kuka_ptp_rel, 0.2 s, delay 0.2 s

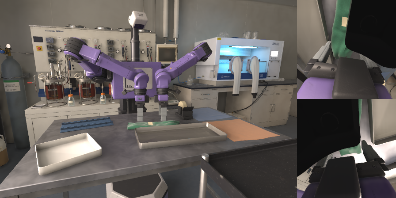R joints 121 25 61 124 -52 -75 33, 352 -41 60, 0 0 -100, 97 -25 0, 92. L joints 124 29 56 122 -50 -74 -5, 385 75 62, 0 1 -100, -97 25 0, 93. Torso joints 715. Base. Camera 1182 -243 330, -94 28 -20, 29 96 0

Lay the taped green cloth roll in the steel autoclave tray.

R: PTP_REL {A1 -0.60, A2 -0.42, A3 -0.39, A4 -0.45, A5 -0.78, A6 0.52, A7 -0.10}
